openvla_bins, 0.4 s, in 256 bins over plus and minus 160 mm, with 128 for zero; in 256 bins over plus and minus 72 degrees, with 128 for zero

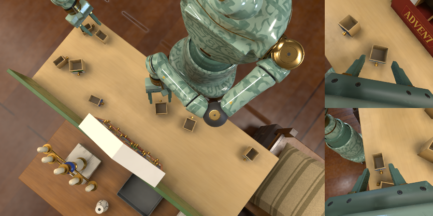R -306 -358 1300, 45 42 79, -61 79 -8, 52. L -9 -36 1266, 5 64 77, -100 8 -1, 70. Base. Camera 1335, 0 -10 -100

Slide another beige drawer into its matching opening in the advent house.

132 134 149 128 128 127 120 130 134 149 129 128 129 163 128 128 128
